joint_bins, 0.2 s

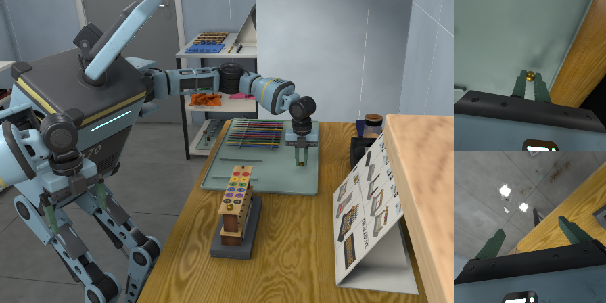R joints 141 74 -86 129 -73 103 -108, 379 -329 233, 0 0 -100, 25 97 0, 110. L joints 120 53 -100 66 94 -78 -58, 601 469 39, 0 0 -100, 94 35 0, 17. Torso joints 321. Base. Camera 1135 -871 804, -48 76 -45, 86 51 -5

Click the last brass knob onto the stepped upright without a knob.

128 128 128 128 128 128 128 255 142 131 125 149 129 118 145 0 128 128 128 128
